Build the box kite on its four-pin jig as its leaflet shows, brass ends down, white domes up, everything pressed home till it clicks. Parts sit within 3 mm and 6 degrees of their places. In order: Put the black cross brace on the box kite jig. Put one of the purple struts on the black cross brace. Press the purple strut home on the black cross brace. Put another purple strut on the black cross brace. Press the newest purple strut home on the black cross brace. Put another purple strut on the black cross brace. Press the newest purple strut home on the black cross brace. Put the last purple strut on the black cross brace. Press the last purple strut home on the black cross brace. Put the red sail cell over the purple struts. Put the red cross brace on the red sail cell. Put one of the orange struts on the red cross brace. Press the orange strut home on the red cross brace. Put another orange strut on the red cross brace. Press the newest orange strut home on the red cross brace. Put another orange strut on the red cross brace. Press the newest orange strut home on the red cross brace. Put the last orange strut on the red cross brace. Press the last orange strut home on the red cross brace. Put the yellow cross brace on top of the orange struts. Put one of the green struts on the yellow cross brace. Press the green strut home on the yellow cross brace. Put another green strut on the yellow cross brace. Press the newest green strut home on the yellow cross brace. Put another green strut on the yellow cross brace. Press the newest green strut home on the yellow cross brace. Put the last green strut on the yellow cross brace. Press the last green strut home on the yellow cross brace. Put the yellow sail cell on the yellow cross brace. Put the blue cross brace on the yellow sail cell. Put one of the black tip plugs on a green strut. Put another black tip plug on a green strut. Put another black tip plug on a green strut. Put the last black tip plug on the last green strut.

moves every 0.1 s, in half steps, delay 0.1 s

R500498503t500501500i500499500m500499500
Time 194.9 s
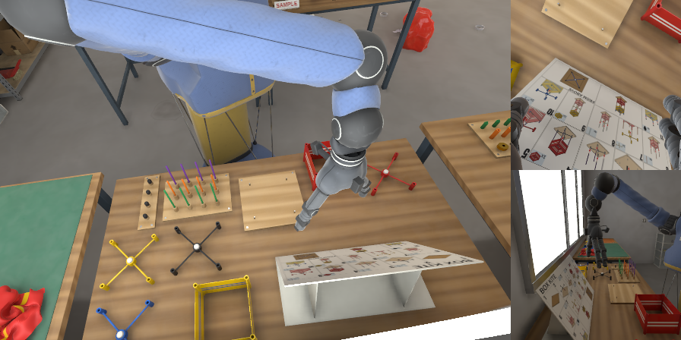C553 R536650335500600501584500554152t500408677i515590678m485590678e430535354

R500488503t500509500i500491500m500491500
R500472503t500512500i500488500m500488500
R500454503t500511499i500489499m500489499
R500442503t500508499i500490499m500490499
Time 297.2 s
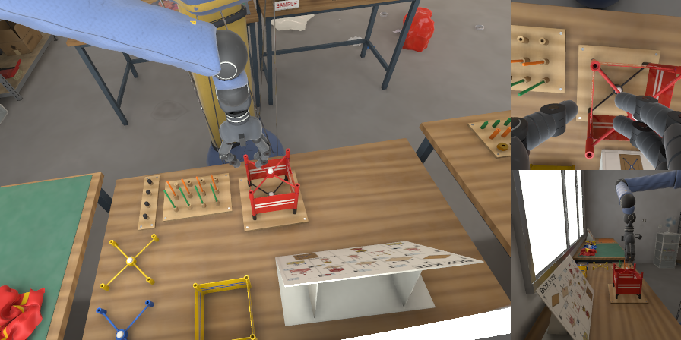C553 R476665384504600503599495515042t500467677i515531678m485532678e373530376

R395516516504502498500e388506544
R405536514505500497500e410514543
R420554510504500498500
R448558507
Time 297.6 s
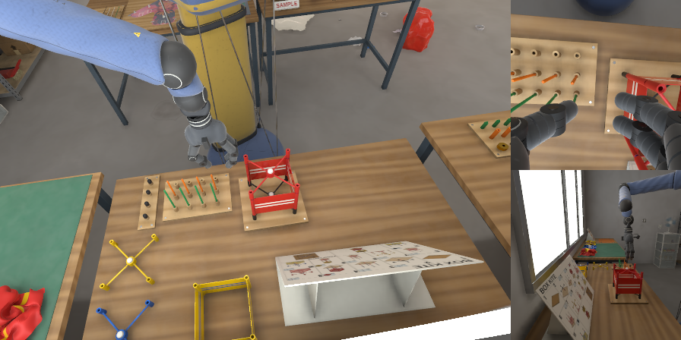C553 R455671386507600506599493514042t500467677i515531678m485532678e353533384

R476548504
R495526503500500500500
hold
hold
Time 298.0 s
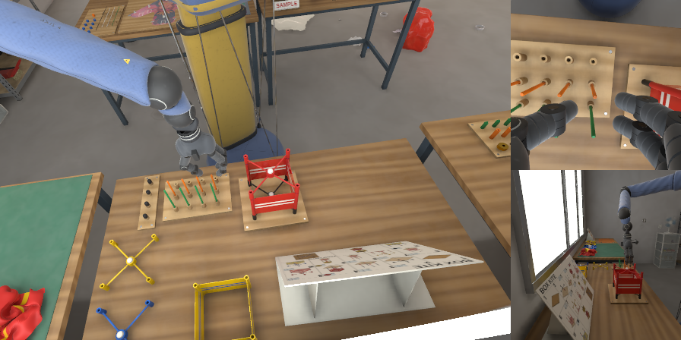C553 R449680387507600507599492514042t500467677i515531678m485532678e352537385

hold
hold
hold
hold
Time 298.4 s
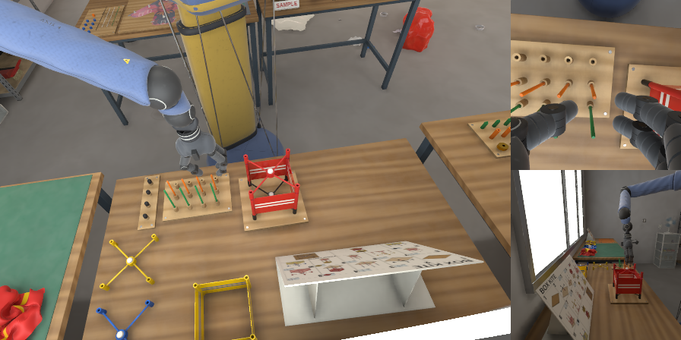C553 R449679387507600507599492514042t500467677i515531678m485532678e352537385

hold
hold
R502514504t500509500i500492500m500491500
R502530501501502498500t500512500i500488500m500487500
R502536501t500512500i500488500m500487500
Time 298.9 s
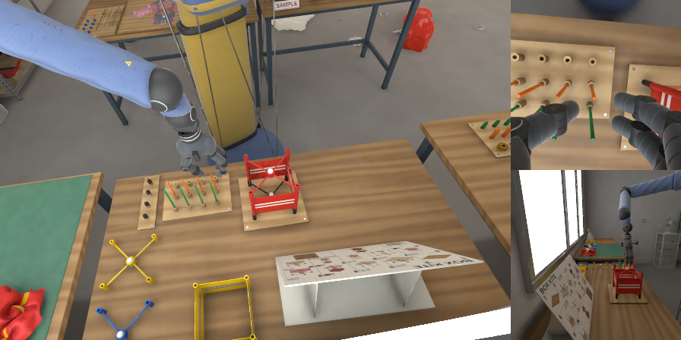C553 R449683387507599507599492513029t500474677i515526678m485525679e353539385

R502532501t500503499i500498499m500497499e514514496
R500530503t500507498i500495499m500495498
R502524501500500500500t500502499i500499499m500498499
R500512503t500506499i500495499m500494499
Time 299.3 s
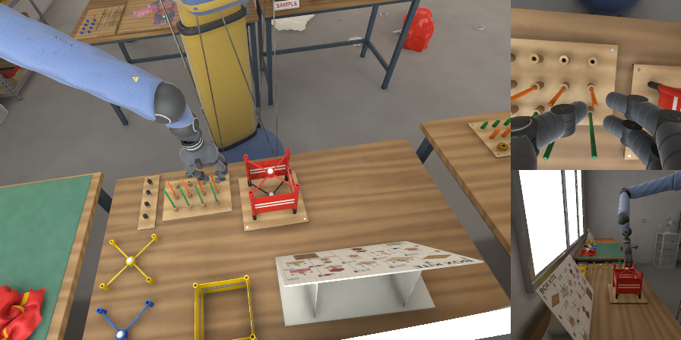C553 R450690387507599508599492513014t500482675i515519677m485518677e355541384

R500502503t500508497i500493498m500493498
Rt500509497i500493498m500492498
Rt500497501i500502501m500502501
Rt500497503i500501502m500501502
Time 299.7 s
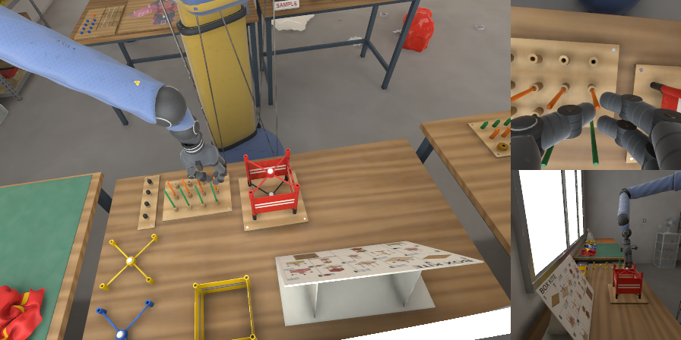C553 R450691387507599508599492513005t500486674i515515676m485513676e355542384

Rt500498503i500500502m500500502
hold
Rt500504500i500496500m500496500
Rt500504500i500496500m500495500
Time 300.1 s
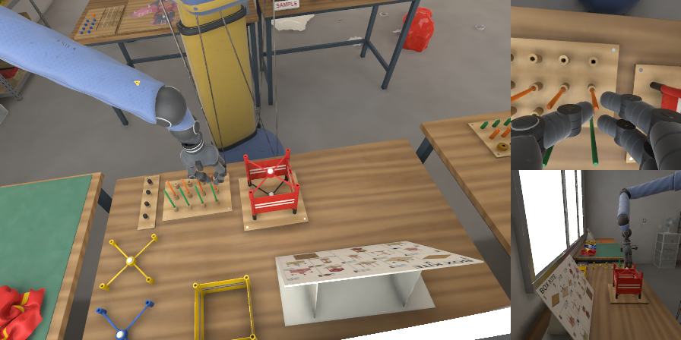C553 R450691387507599508599492513003t500487676i515513678m485512678e355542384

Rt500504500i500496500
R500494503t500504500i500496500m500496500
R500478503t500500499i500499500m500499500
R500460503t500502499i500498499m500499499
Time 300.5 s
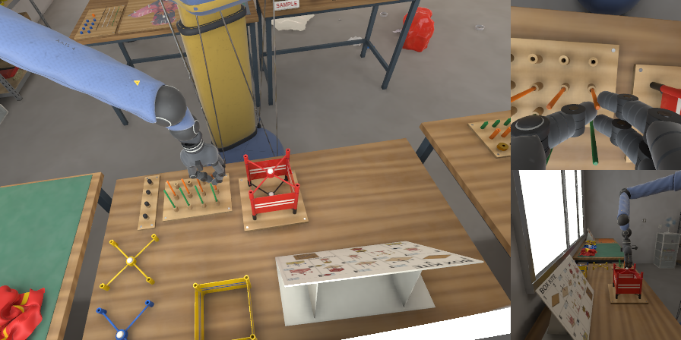C553 R450689387507599508599492513000t500490677i515511678m485507678e355541384

R500446503t500504498i500496498m500497499
R504436501t500505498e486470504
R514420498e494462501
R529406492i500496498m500498499
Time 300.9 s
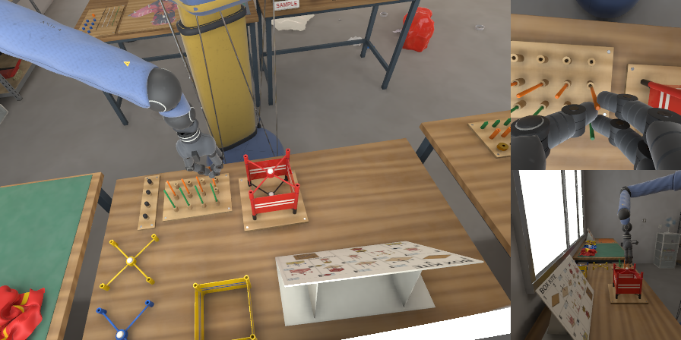C553 R451676386508599507599491513000t500491676i515510678m485505677e351535385

R542402490
R550406486
R556408484i500496499e532458482
R561412482
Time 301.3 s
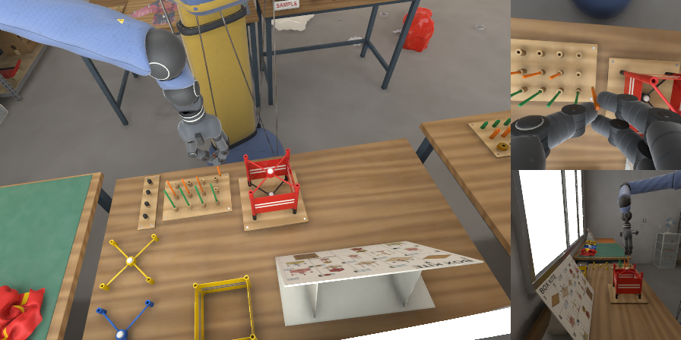C553 R461656383508599507599491513000t500491676i515510677m485505677e356526383

R570422479
R581438478
R592460474e585478468
R598476470e592484468
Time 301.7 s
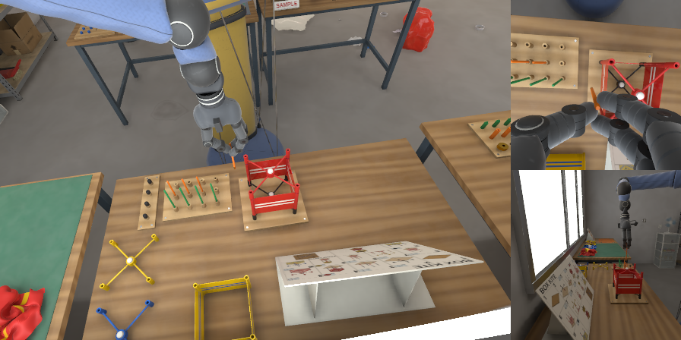C553 R477643378507599508599492513000t500491676i515510678m485505677e370520377

R602486469e595492471
R602490469e597498475
R601492470e599500479
R601492470e593502482
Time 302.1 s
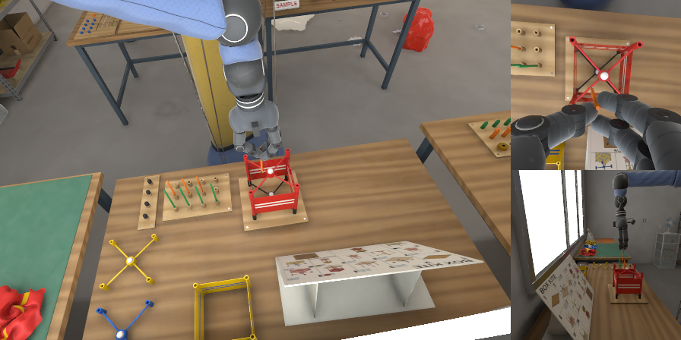C553 R499641370507599509599492513000t500491676i515510678m485505677e392518371

R598494470e592504487
R591496473e587502490
R565508483e563512494
R537518491
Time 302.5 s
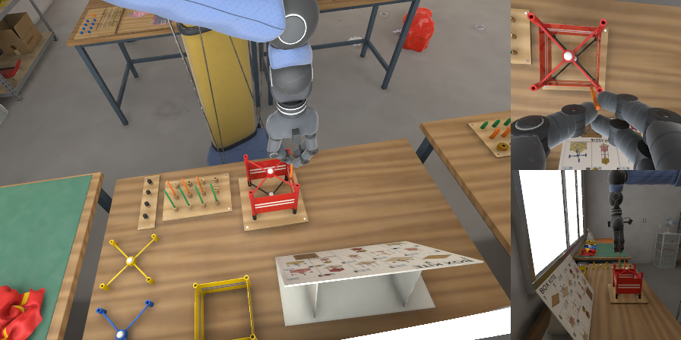C553 R519642364507599509599492513000t500491676i515510678m485505677e411518369

R511516499
R502502501
hold
hold
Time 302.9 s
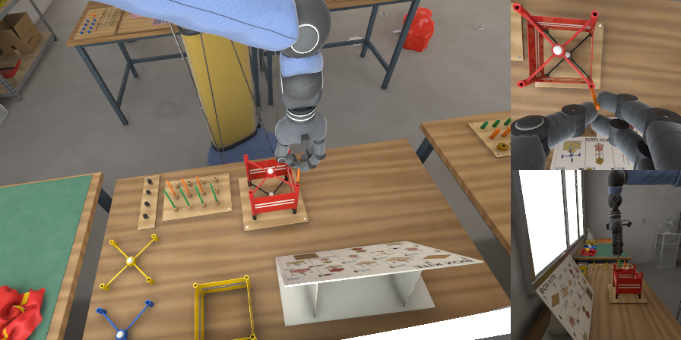C553 R519644364507599508599492513000t500491676i515510678m485505677e412520369

hold
R502502501
R500506503
R500508503501500498500
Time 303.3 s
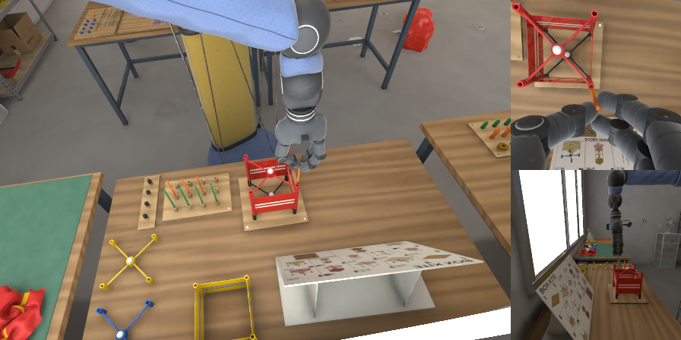C553 R520645364507599508599492513000t500491676i515510678m485505677e413520369

R500508503
R500508503
R499508504
R500508503
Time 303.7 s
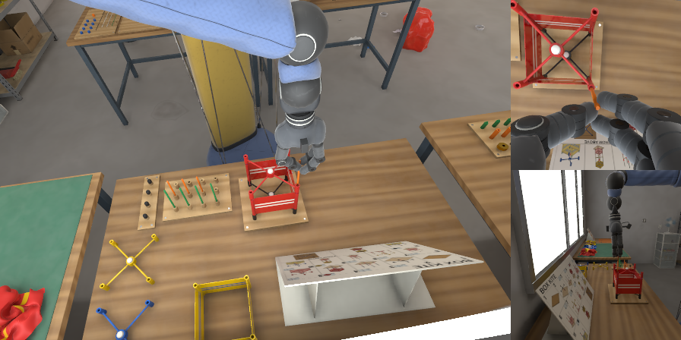C553 R519647364508599509599491513000t500491676i515510678m485505677e412522369

R500508503
R500508503
R500506503
R500502503
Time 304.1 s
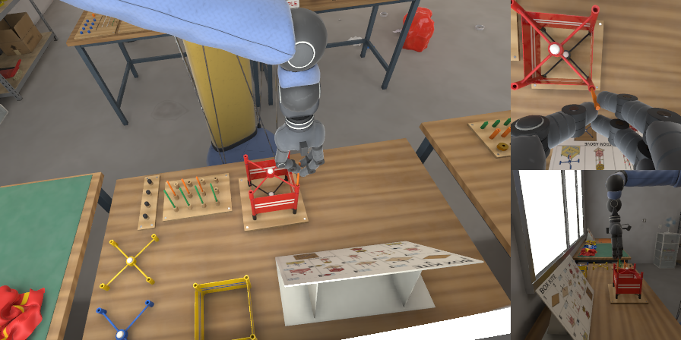C553 R519650364508599509599491513000t500491676i515510678m485505677e412523369

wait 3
R502498504
hold
R501498506i500495498
hold
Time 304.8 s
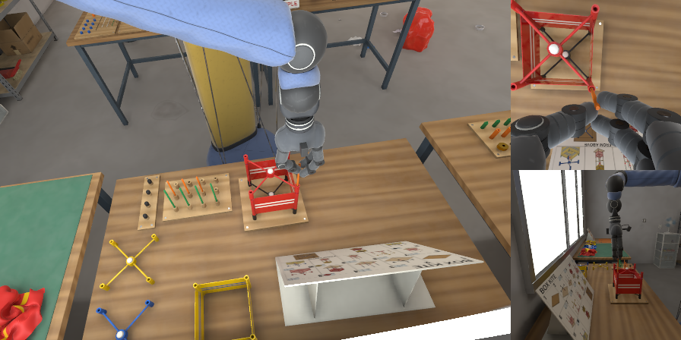C553 R519650364508599509599491513000t500491676i515510678m485505677e413524369

hold
hold
R500498503t500502500i500498499m500499500
R500500503t500501500i500500501m500499500
Rt500499500i500502500m500502500
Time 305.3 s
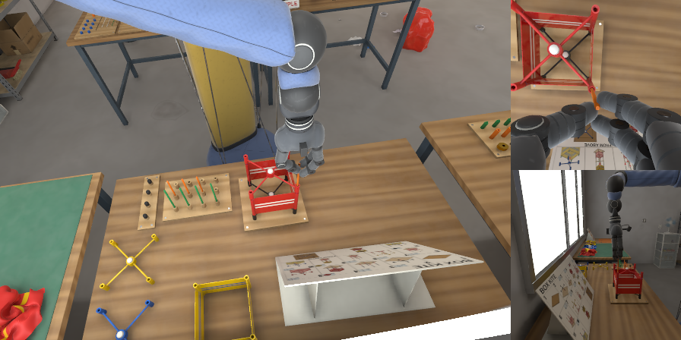C553 R519650364508599509599491513000t500490676i515511678m485505677e412524369

Rt500497500i500503500m500503500
Rt500496500i500504500m500505500
R502494504t500493500i500506500m500509501
R502482504t500494500i500504500m500509501
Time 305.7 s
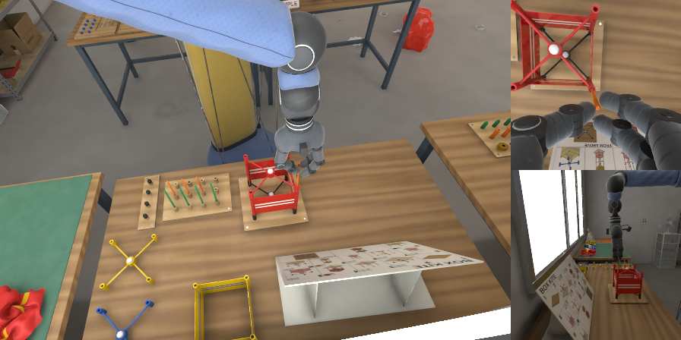C553 R519650364508599509599491513004t500486676i515515678m485510677e413524369

R502468504
R506458502t500498500e504478501
R513458500t500499500m500502500
R524474499
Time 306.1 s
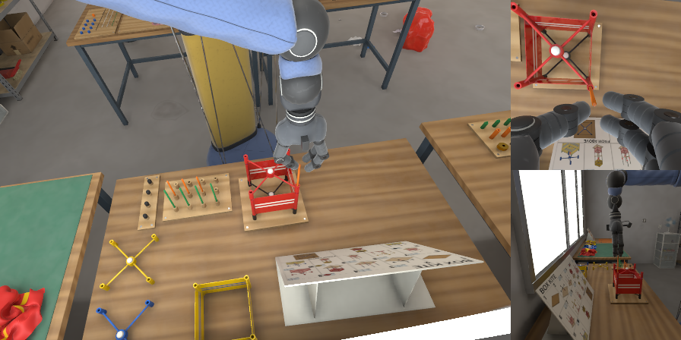C553 R521643364508599508599491513013t500482676i515517678m485517678e413519369

R528492500
R521498499
hold
hold
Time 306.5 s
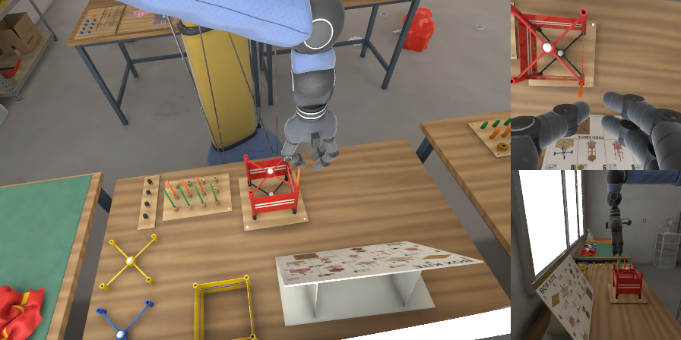C553 R525642363508599509599491513013t500482676i515517678m485517678e417519369

hold
hold
hold
R500500510
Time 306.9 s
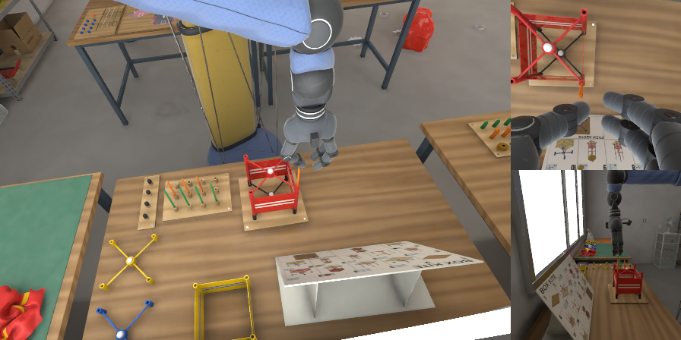C553 R525642363508599509599491513013t500482676i515517678m485517678e416519369

R498504522
R497506523
R497506513
R499506504
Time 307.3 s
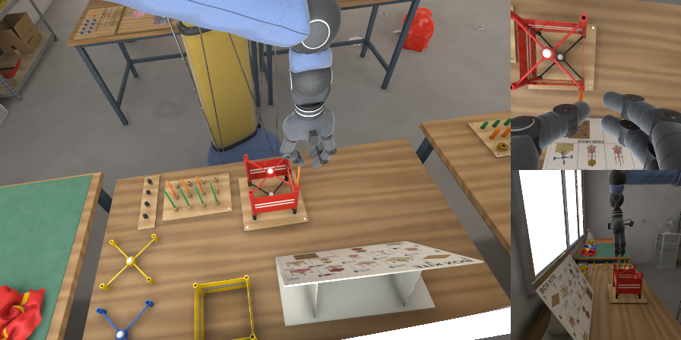C553 R524643366508599509599491513012t500483676i515517678m485517678e416520369

R500508503t500498501
hold
Rt500495503
hold
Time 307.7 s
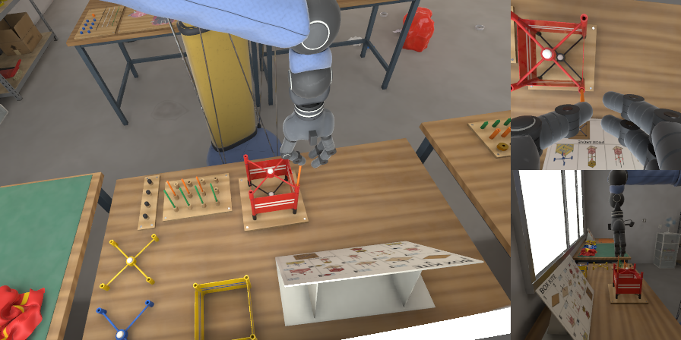C553 R524644366508599509599491513010t500485675i515517678m485517678e416521369

Rt500493503
R500506503
Rt500492503
Rt500492504
Rt500491504
hold
Rt500492503
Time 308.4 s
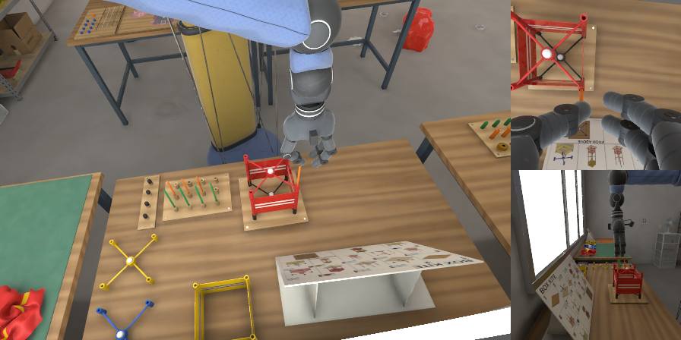C553 R524644366508599508599491513013t500482677i515517678m485517678e416521369

hold
R500496503
R499496504
R498486506
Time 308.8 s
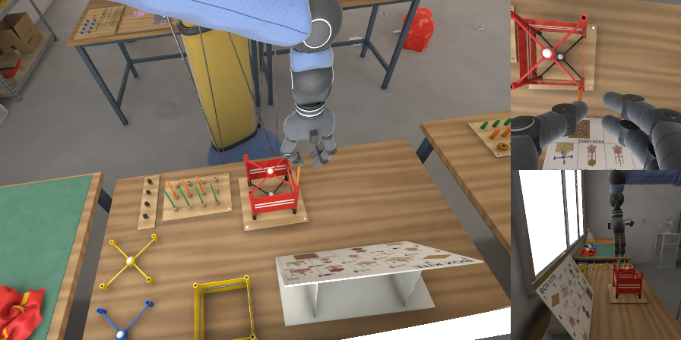C553 R524643366508599509599491513019t500475679i515517678m485517678e416521369

R499464504t500503498
R478460508t500505498
R439482518t500505498
R409508525t500503499e411504506
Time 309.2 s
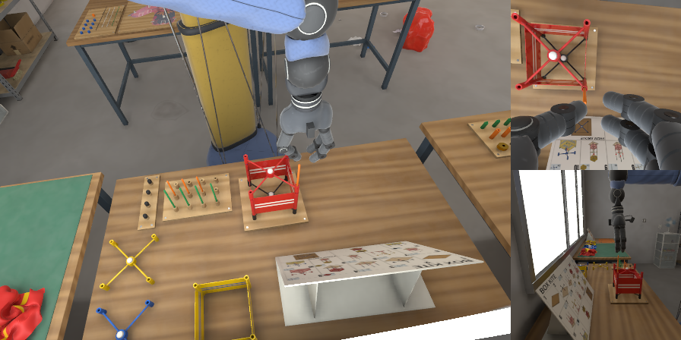C553 R518638368508599508599491513015t500479677i515517678m485517678e408518369

R397526523e406512509
R399536524e413522513
R402544524e416526515
R403546525
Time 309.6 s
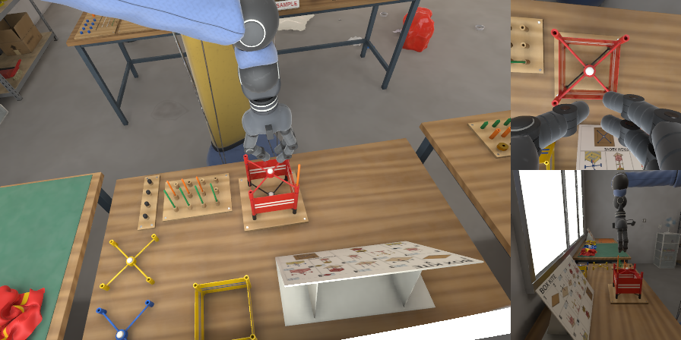C553 R496646372508599508599491513014t500481677i515517678m485517678e389521372

R403546525499498502500
R402546527
R402546524
R402548524e415522530
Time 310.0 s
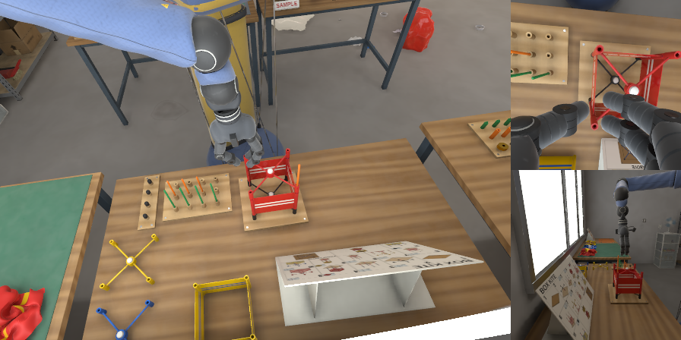C553 R475656377507599508599492514014t500481677i515517678m485517678e370527377

R402548524
R402546524
R403546525
R403548525
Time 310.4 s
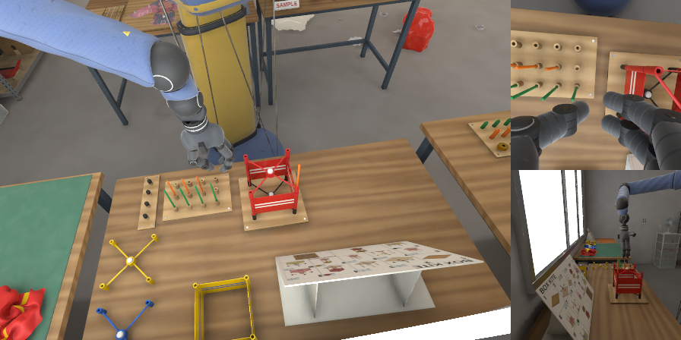C553 R453667381507599508599492514014t500481677i515517678m485517678e352532385

R407546523e427514544
R427546518
R457544512
R482534506499500502500
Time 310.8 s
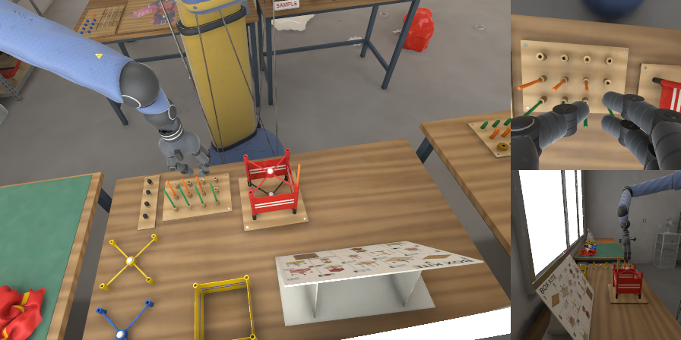C553 R438678385507599508599492514014t500481677i515517678m485517678e341535392

hold
R500500503
hold
hold
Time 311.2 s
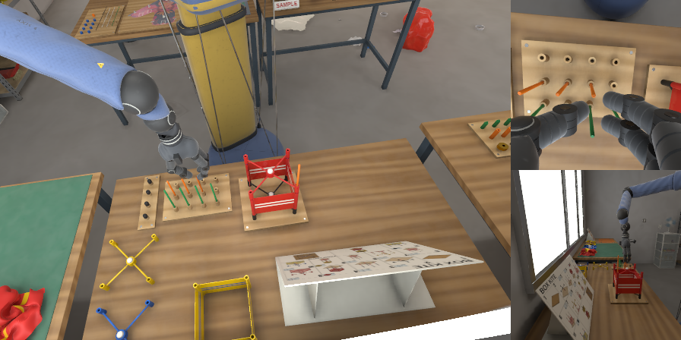C553 R437680385507599507599492514014t500481677i515517678m485517678e341536392

hold
hold
R502496501
hold
hold
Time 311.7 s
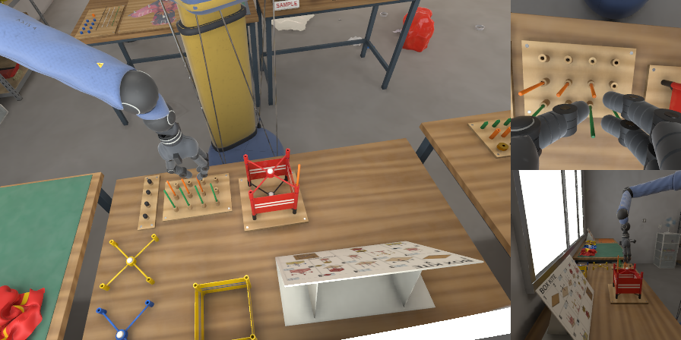C553 R437680385507599507599492514014t500481677i515517678m485517678e341536392

hold
R499512504
R499528504498502499500
R499534504
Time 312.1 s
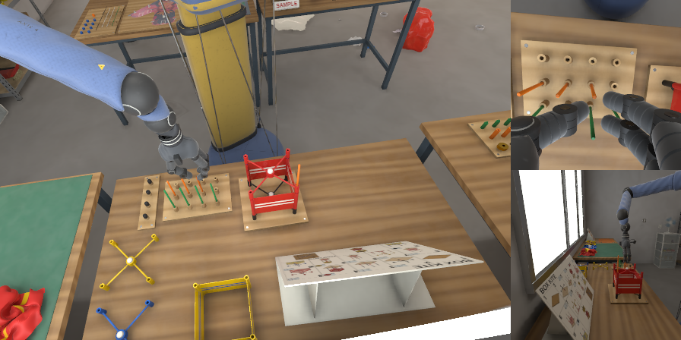C553 R437683385507599507599492513014t500481677i515517678m485517678e341537392

R500532503
R500530503
R500524503e512510494
R499514504500500500500
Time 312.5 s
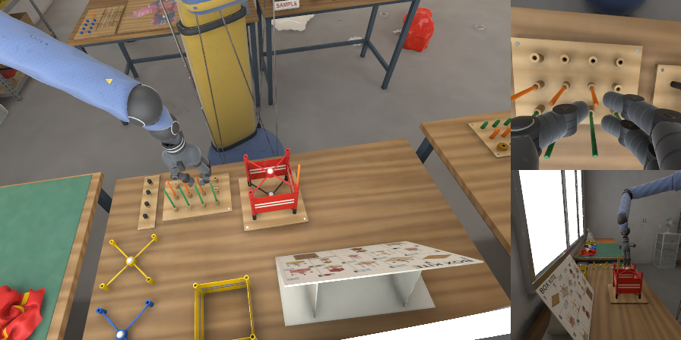C553 R437690385507599507599492513014t500481677i515517678m485517678e344540390

hold
hold
hold
R503496502t500505500i500495500m500495500
hold
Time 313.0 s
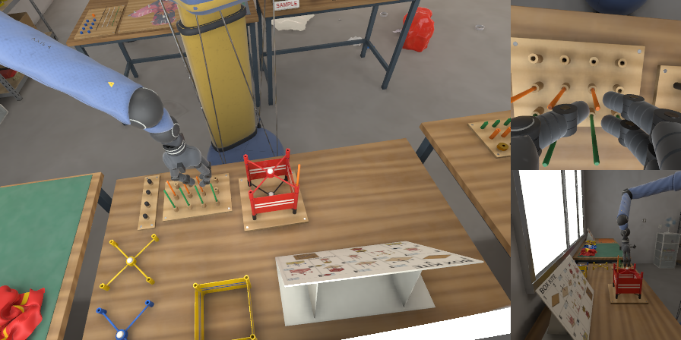C553 R437691385507599507599492513012t500482677i515517678m485517678e344540390

Rt500505500i500495500m500495500
Rt500505500i500494500m500495500
Rt500505500i500494500m500495500
Rt500505500m500495500
